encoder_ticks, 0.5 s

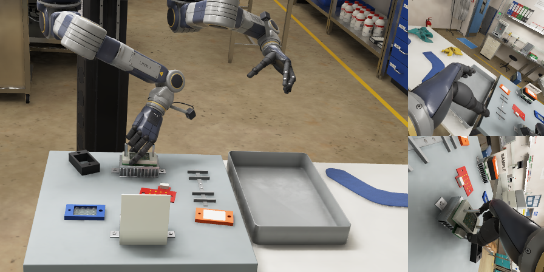R joints 1 95 -119 92 70 -102 105, 433 -101 53, -20 -49 -85, 93 -38 0, 32, tips 15 16 124, 15 80 125, 6 45 62, -10 43 56, -22 42 51. L joints -3 107 103 119 -49 -116 -57, 435 324 243, 43 -75 -50, -87 -50 0, 96, tips 15 12 123, 21 -106 124, 4 -106 125, -13 -107 122, -28 -104 102. Torso joints 587. Base. Camera 1785 -678 815, -78 46 -42, 47 88 10
2054,3133,693,3100,2846,887,3238,32,15,16,124,15,80,125,6,45,62,-10,43,56,-22,42,51,2010,3262,3223,3400,1495,731,1398,96,15,12,123,21,-106,124,4,-106,125,-13,-107,122,-28,-104,102,587,0,0,2048

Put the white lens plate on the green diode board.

2055,3133,693,3103,2846,887,3239,40,15,10,124,15,85,125,6,44,63,-11,43,56,-21,41,51,2010,3262,3223,3400,1495,731,1398,96,15,12,123,21,-106,124,4,-106,125,-13,-107,122,-28,-104,102,587,0,0,2048
